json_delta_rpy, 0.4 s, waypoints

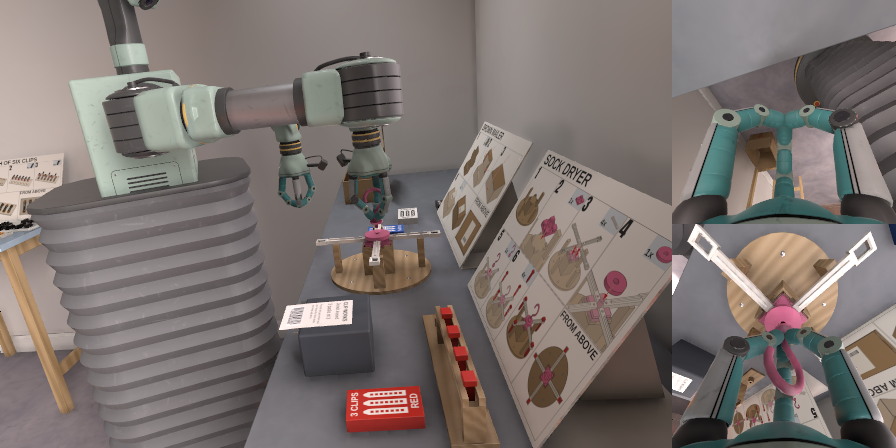R 458 -120 142, 2 -1 -100, 99 -12 2, 3, tips 0 -9 146, 9 5 146, -9 5 146. L 347 180 108, 0 0 -100, -16 -99 0, 0, tips 0 8 133, 7 -3 133, -7 -3 134. Base. Camera 138 -1005 431, 24 92 -31, 95 -29 -12

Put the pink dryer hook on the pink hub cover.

{"right": {"position": {"x": -0.9, "y": -0.1, "z": -11.1}, "rotation": {"roll": -0.6, "pitch": -0.4, "yaw": 0.0}, "grip": 0.00, "thumb": {"thumb_x": 0.0, "thumb_y": 6.0, "thumb_z": -3.1}, "index": {"index_x": -9.1, "index_y": -5.2, "index_z": -5.5}, "middle": {"middle_x": 9.2, "middle_y": -5.1, "middle_z": -5.2}}, "left": {"position": {"x": 0.1, "y": 0.3, "z": -0.1}, "thumb": {"thumb_x": 0.0, "thumb_y": -3.8, "thumb_z": -2.0}, "index": {"index_x": -4.7, "index_y": 2.7, "index_z": -3.2}, "middle": {"middle_x": 5.0, "middle_y": 2.5, "middle_z": -2.4}}, "base": {"forward": -0.5, "left": 0.6, "turn_left": 0.0}}
